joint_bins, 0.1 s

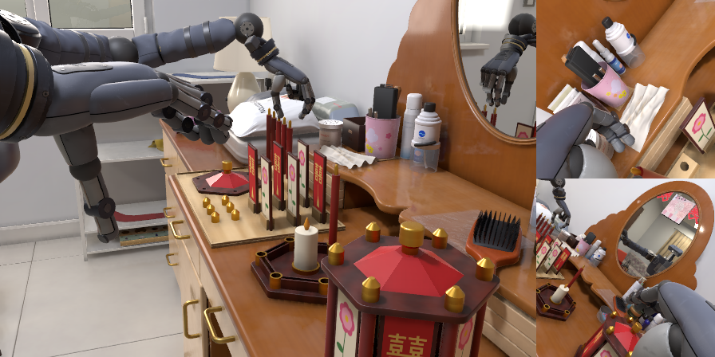R joints 78 109 -70 123 145 -42 -53, 401 -330 323, 34 37 -86, 58 64 50, 96, tips 15 -12 123, 21 106 124, 4 106 125, -13 107 122, -28 104 102. L joints 65 66 -50 76 79 -66 -4, 615 485 204, 1 -1 -100, -99 14 -1, 35, tips 15 -22 124, 23 -72 125, 6 -72 125, -10 -40 66, -21 -39 60. Torso joints 649. Base. Camera 464 -749 462, 7 94 -32, 100 -7 1

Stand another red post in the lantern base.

128 128 128 128 128 128 128 255 128 128 128 128 128 128 128 128 128 128 128 128 128 128 128 128 128 128 127 129 128 127 94 128 128 128 128 128 128 128 128 128 128 128 128 128 128 128 128 128 128 128
